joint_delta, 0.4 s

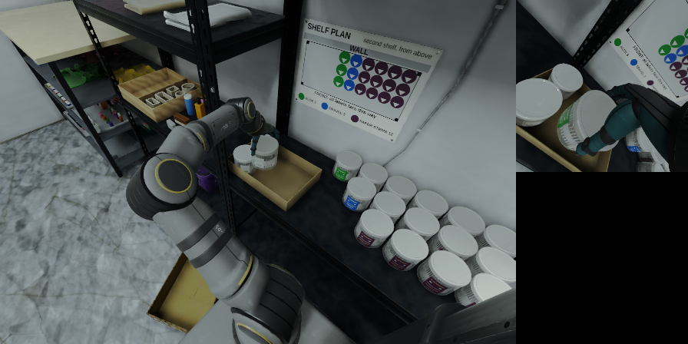R joints -16 50 -79 96 33 44 29, 394 -368 720, 0 0 -100, -4 -100 0, 81, tips 13 -10 103, 18 91 102, 3 89 105. Torso joints 272. Base. Head -48 47. Camera -6 99 1245, 46 -51 -73, -74 -67 0

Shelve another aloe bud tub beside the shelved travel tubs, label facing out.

R518485512498501486468492t500511502i499494502m500491501 E500500
